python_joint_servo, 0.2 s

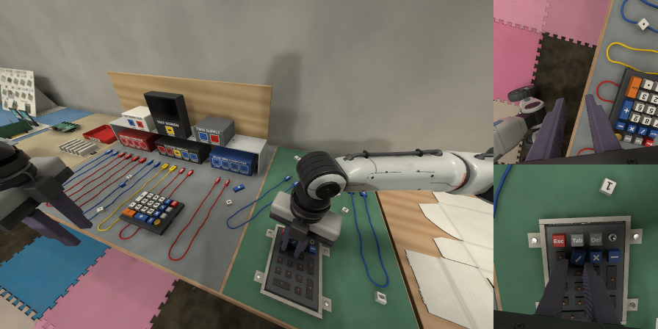R joints 85 46 -90 130 85 -89 122, 332 -156 38, 1 0 -100, -62 -78 -1, 22. L joints 92 70 -80 114 -85 100 -51, 398 336 126, 0 0 -100, 100 -9 0, 29. Torso joints 297. Base. Head -8 39. Camera 155 -12 477, 77 -11 -63, -14 -99 0
right.servo_j([1.482, 0.811, -1.568, 2.270, 1.478, -1.561, 2.132])
right.gripper.move(0.022)
left.servo_j([1.601, 1.230, -1.395, 1.988, -1.476, 1.752, -0.889])
left.gripper.move(0.029)
torso.move(0.297)
base.move(0.000, 0.000, 0.000)
head.move(-0.145, 0.683)

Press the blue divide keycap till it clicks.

right.servo_j([1.502, 0.813, -1.547, 2.272, 1.511, -1.579, 2.131])
